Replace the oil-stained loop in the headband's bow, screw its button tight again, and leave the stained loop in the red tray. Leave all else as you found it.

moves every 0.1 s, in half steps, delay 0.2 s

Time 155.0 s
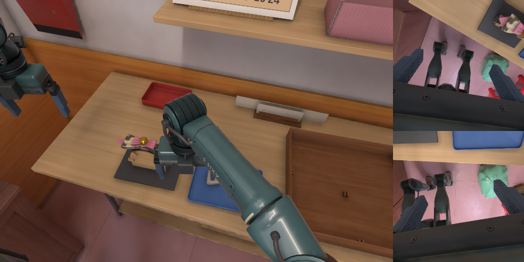C551 R499633322500600501600500499110e537585258 L410610352500600500600500499110e351570308

hold
B502499496
B508498487
B515495473
B523493459
B530490447
B535488438
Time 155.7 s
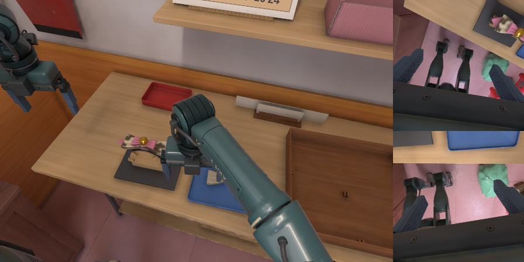C551 R504633321501600501600499494110e539585256 L417610356501600500600499494110e354570313

B539486430
B541485425
B543485422
B543485422
B541485425
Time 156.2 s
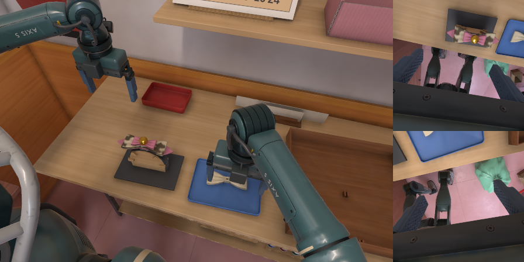C551 R530633316501600501595500470110e548585245 L454610370500600500595500470110e381570342

B538486430
B534488438
B529490448
B523492460
B515495473
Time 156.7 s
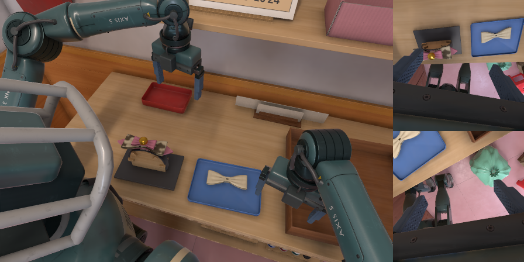C551 R555633303501600501584500446110e554585229 L495610375500600500584500446110e418570367

B507498487
hold
hold
hold
hold
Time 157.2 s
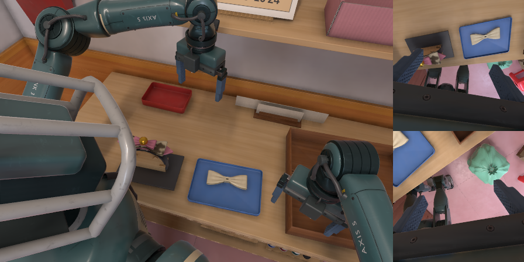C551 R561633299501600500581500441110e555585224 L506610375500600500581500441110e432570373

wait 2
R501500496500504500500
R505500493502508501500
R508500490504514501500
R510500484503518503500e496512482
R511502481503524503500e495514477
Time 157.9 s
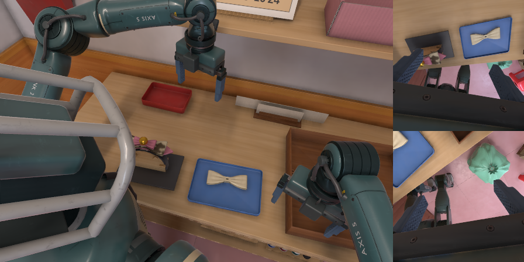C551 R561633298501600501579500439110e555585223 L506610375500600500581500441110e432570373

R512504479505528504500e497522473
R512508479506530506500e499528472
R512510479506534508500e500534470
R510512478507536511500e499538472
R507514479507538511500
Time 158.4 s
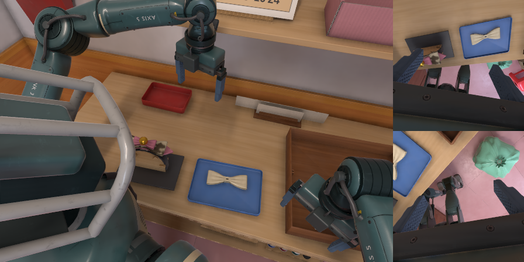C551 R564634293497600506563506423110e554591217 L506610375500600500581500441110e432570373

R506518483506538513500
R502520488505540515500
R499522496504540518500e508554488
R495524502502536518500e512554496
R490526509502534520500e516558503
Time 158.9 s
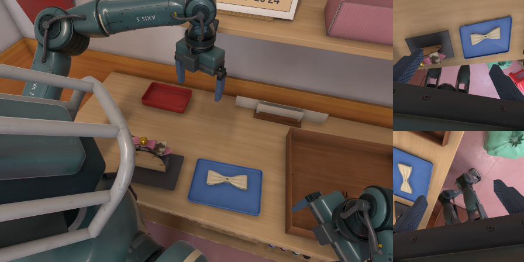C551 R566638289489598514532517407110e555603210 L506610375500600500581499441110e432570373

R485524518500534519500e519558511
R482522526498532518500e522556521
R478520533496528518500e524552530
R475516536495524515500e525546537 Le501498498
R473512541493522513500e529538544
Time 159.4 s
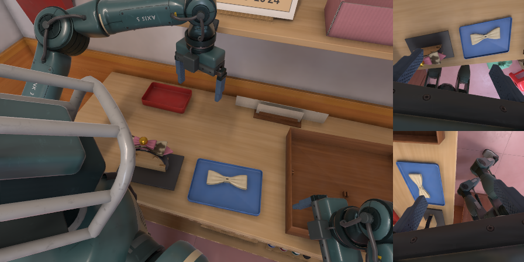C551 R563644292478595521498521402110e559618212 L506610375500600500581500441110e432570373

R469506544490522509500e529528550
R469504544487520508500e529516557
R470498542486518504500e526504558
R471496541487516500500e523498555
R472494537487516495500e521490556
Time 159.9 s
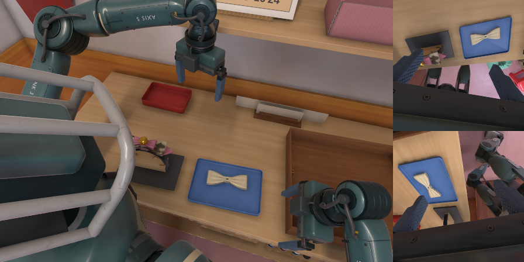C551 R556647303472594519476512404110e566627224 L506610375500600500581500441110e432569373

R473490533486516493500e519482555
R477488530486514491500e515476554
R480488527488514487500e510472550 Le499496502
R481490523488514485500e507470545
R484488520490514486500e504468542
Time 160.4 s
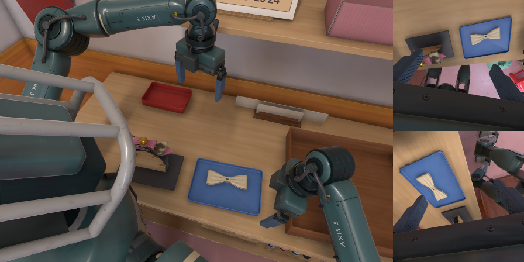C551 R549645312478597510462501407110e571624239 L506610375500600500581500441110e432569373

R488488517492514487500e502470537
R492488512492512487500e500468530
R495490509494512487500e498470523
R497492508496510488500e498474518
R496494505497508490500e497478516
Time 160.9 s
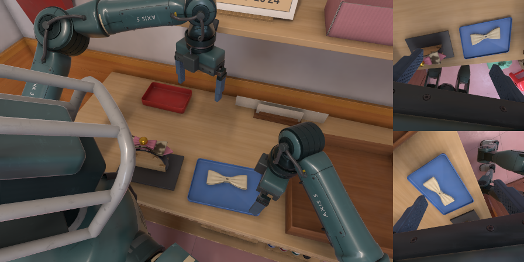C551 R545642317492600503451498413110e573615250 L506610375500600500581500441110e432570373

R497494503498506493500
R499496504499504496500
R499498502
hold
hold
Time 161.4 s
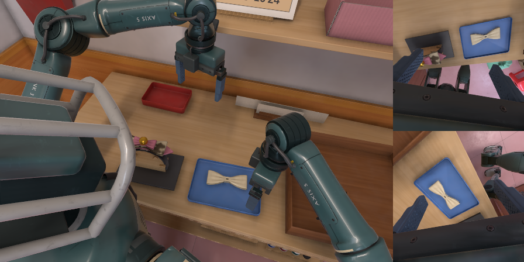C551 R544641319500600501444500417110e572611253 L506610375500600500581500441110e432570373

R500500500500500500460 L496502501500498500460
R500500500498500499460 L478508509500486500460
R497500503498504499460 L455514520500470500460
R476500515500520500460 L427524533500452500460
R450502529500542500460 L408530539500440500460
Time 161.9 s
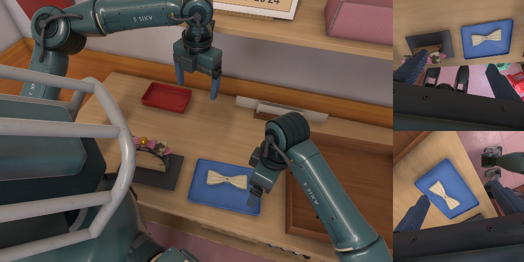C551 R544641319500600500444500417097e572611254 L503611376500600500585500447092e430570374

R421502544500566500460 L395534544500434500460e394492518
R400504556498584499466 L393534545500432500460e395496510
R389504561498594499500 L393534545500432500500e395506508
R389504563500598500500 L393534545500432500500e398528517
R389504563501600498500 L393534545500430500500e399542522
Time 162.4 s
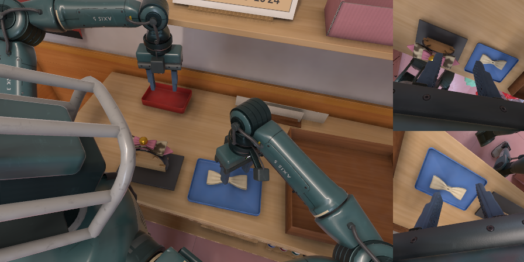C551 R526641329500600499410500457052e570605268 L478620387501600500600499500047e406568379

R386504564500600500500 L393536545499430502500e402552520
R386504564500600500500 L395534546499432502500e405562515
R388504564500600500500 L395534546502430501500e408568508
R388504564500600500500 L395534546502430501500e410574502
R389502563501598498500 L395534544500432500500e417574494
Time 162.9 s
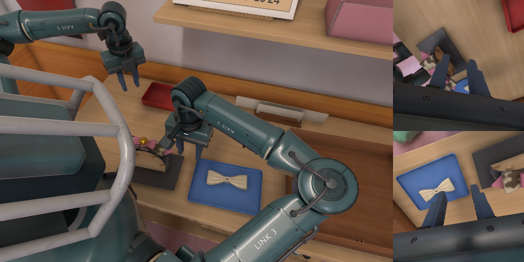C551 R497642346500600499410501543040e556593295 L450629399501600500581500559030e379580384

R391504561501596498500 L398534542499434502500e425578490
R396504559500590500500 L403532540499436502500e435574486
R418502547502574501500 L423526532499448502500e452558485
R441500534502554501500 L447516524502464501500
R471500517502528501500 L473506512502482501500
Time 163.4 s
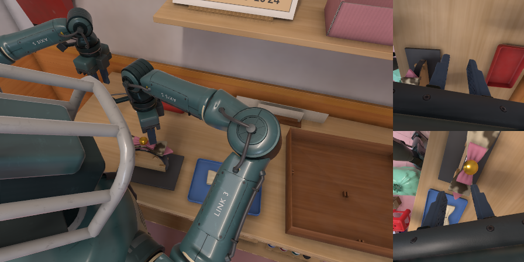C551 R469643362500600499472501596040e530585315 L424638410500600500533500594030e358600383

hold
R502500501 L500500500
R502500501500500500500 L502500501
hold
R500500500500502500500
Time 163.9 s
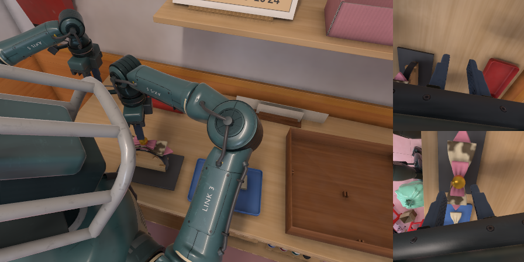C551 R463644365500600500490500599040e521584318 L418639413500600500521500598030e353605381

R500504500500508500500
R500510500500516500500
R498516499500524500500
R498518499500530500500
R498518499500534500500
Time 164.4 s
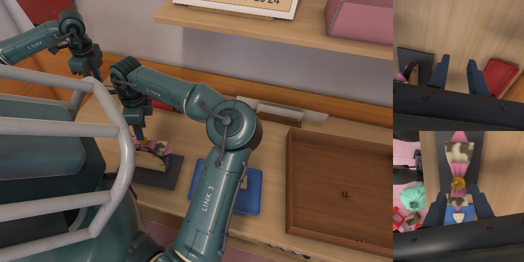C551 R463645365500600499498501600040e521584318 L418639413500600500522500598030e353605381

R500520500500534500500
R500520500500530500500
R498518499500526500500
R498516499500518500500
R498516499500510500500
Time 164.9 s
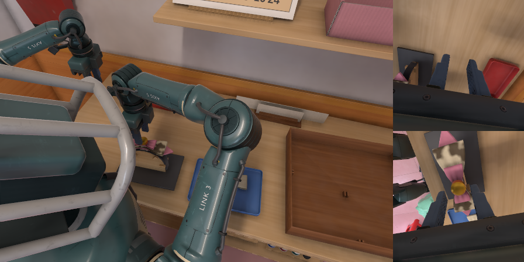C551 R463650365500600500527500596040e520583318 L419639413500600500522500598030e353605381

R500520500
R500522500
R500514500
hold
hold
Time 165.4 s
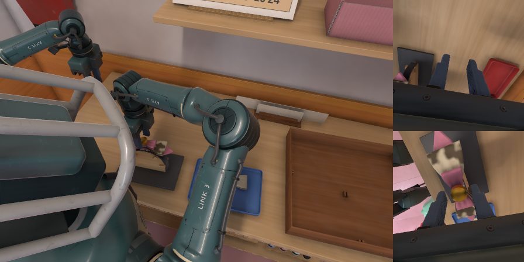C551 R462655365500600500533500594040e520584319 L419639413500600500522500598030e353605381

R501500498500500500460
hold
hold
hold
hold
hold
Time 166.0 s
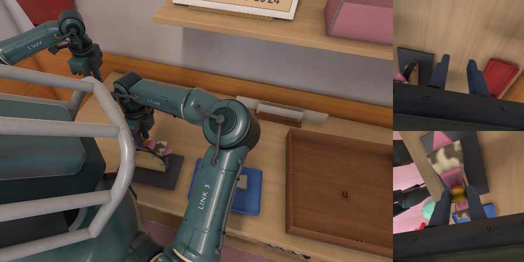C551 R463655365500600500533500594026e520584319 L418639413500600500522500598030e353605381

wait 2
R499500502500466500500
R499500502500428500500
R500500500501400503500
R500500500501386503500
R500500500501378503500
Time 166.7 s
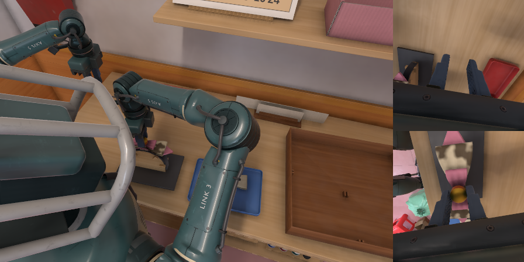C551 R463655365500600499501501600026e520586320 L418639413500600500522500598030e353605381

R499500502501378503500
R499500502501378503500
R499500502503378503500
R497500501503378503500
R497500501501378504500
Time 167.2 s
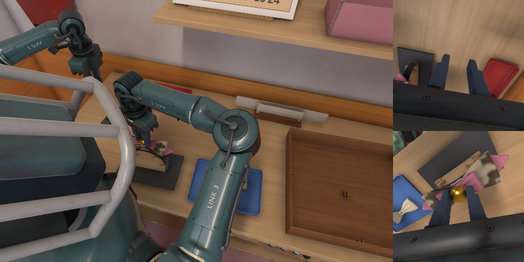C551 R463655365501600499411501546026e524594323 L419639413500600500522500598030e353605381

R498500499501378504500
R496500499501378504500
R496500499501378504500
R496500499499378504500
R498500499499378504500
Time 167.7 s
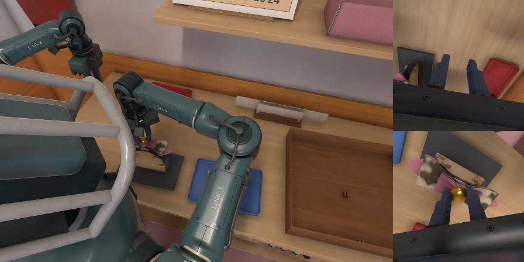C551 R463655365501600500419501442026e526601325 L419639413500600500522500598030e353605381

R499502497499378502500
R499502497499378502500
R499502497499378502500
R498502499497378501500
R498502499499378502500
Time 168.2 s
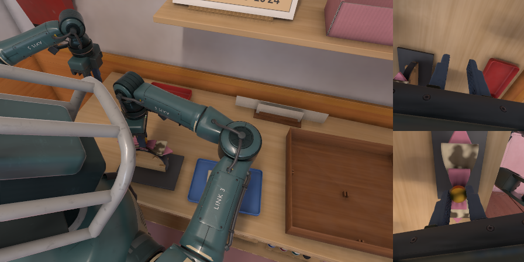C551 R463655365500600500515500401026e527607326 L418639413500600500522500598030e353605381

R499502497499378502500
R499502497499378502500
R498502499499376502500
R498502499499378502500
R498502499501378503500
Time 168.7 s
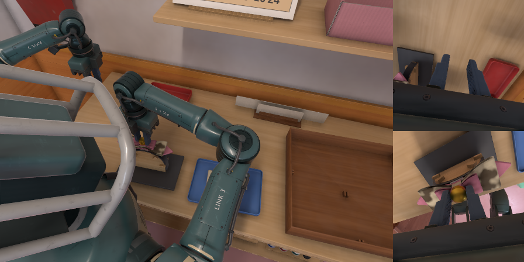C551 R463655365500600500595500469026e526611327 L418639413500600500522500598030e353605381

R498502499501380503500
R499502497499392504500
R499502497499412502510
R499502497499448502508
R498500499499480502500
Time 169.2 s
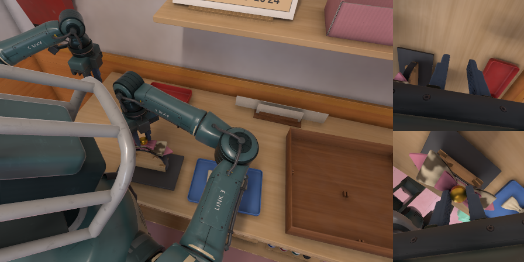C551 R463655365500600500575500566026e526614327 L418639413500600500522500598030e353605381

hold
R500500500500506500500
R500498500500532500500
R502496501500564500500
R502498501498592499500
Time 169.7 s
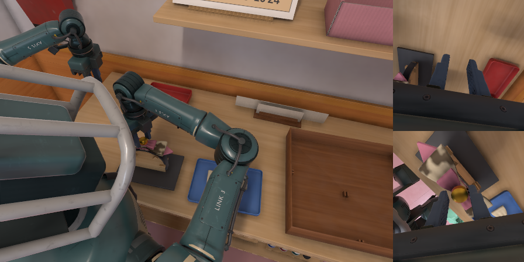C551 R462655365500600500567500574034e526614327 L418639413500600500522500598030e353605381

R500500500499608497500
R500500500499614497500
R500500500501616498500
R500500500500616500500
R500500500500616500500
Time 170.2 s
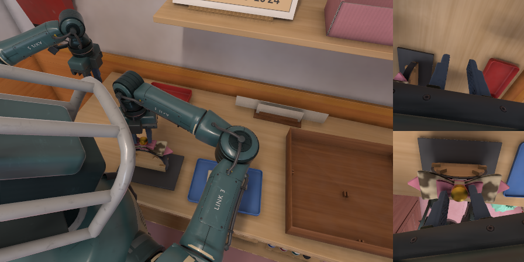C551 R463655365500600499600500495034e526612327 L418639413500600500522500598030e353605381

R500500500498616499500
R500500500498614499500
R500500500500614500500
R500500500501616498500e499476496
R500500500499616497500
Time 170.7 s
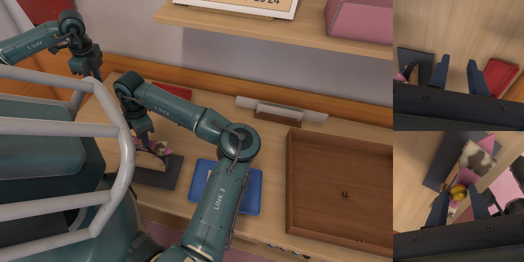C551 R463655365499600499546500411034e526609326 L418639413500600500522500598030e353605381

R500498500498616499500
R500500500498616499500
R500500500500614500500
R500500500501616498500
R500500500499616497500
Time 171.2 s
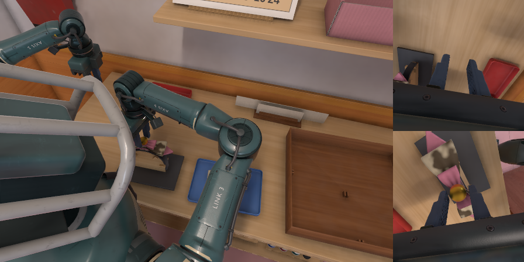C551 R463655365500600499446499416034e526603325 L419639413500600500522500598030e353605381

R500500500499616497500
R500500500500616500500
R500498500500616500500
R502500501498616499500
R500500500499614497500
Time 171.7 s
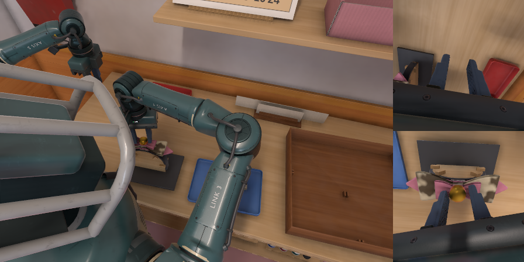C551 R463655365500600500400500505034e525598324 L418639413500600500522500598030e353605381

R500500500499614497500
R500500500501616498500
R500500500500616500500e488466487
R500500500500616500500
R500498500498612499500
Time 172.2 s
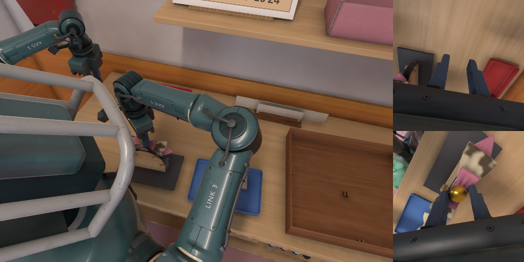C551 R463655365500600500454500589034e523591322 L418639413500600500522500598030e353605381

R500500500498600499500
R500504500498584499466
R500504500500550500500
hold
hold
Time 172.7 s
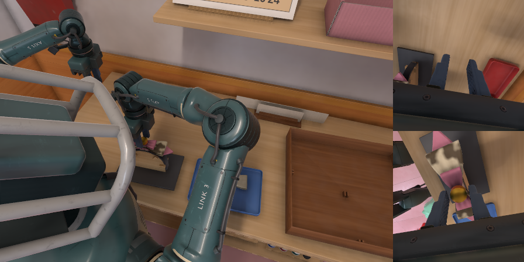C551 R463655365500600499539501592028e519584319 L418639413500600500522500598030e353605381

hold
hold
R500500500500468500500
R500500500500434500500
R500500500500406500500
R500500500502392501500
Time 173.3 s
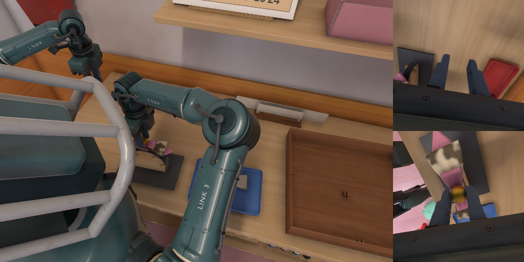C551 R463655365500600499528501596025e520584319 L418639413500600500522500598030e353605381

R500500500501386503500
R500500500501386503500
R497500501501384503500
R497500501501384503500
R497500501501386503500
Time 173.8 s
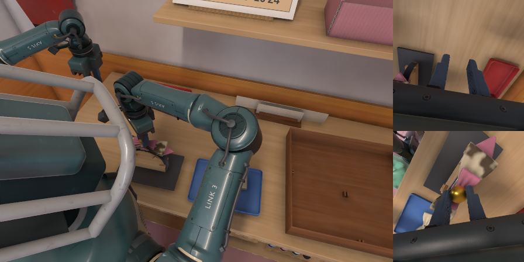C551 R463655365500600499435501576025e523591322 L419639413500600500522500598030e353605381

R497500501501384503500
R497500501501384503500
R498500499501384504500
R498500499501384504500
R498502499501384504500
